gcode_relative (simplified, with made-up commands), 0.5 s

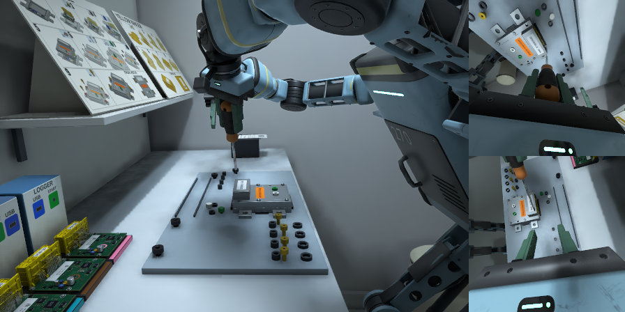R 554 -151 187, 0 66 -75, 100 1 1, 42. L 516 24 209, -3 -41 -91, 77 -58 24, 33. Base. Camera 451 759 308, 8 -97 -23, -100 -7 -4

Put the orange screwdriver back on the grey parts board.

T1 G91 G1 X-0.9 Y86.0 Z5.1
T2 G91 G1 X30.4 Y-11.0 Z-29.2 A-11.6 B20.2 C26.8 S0.3
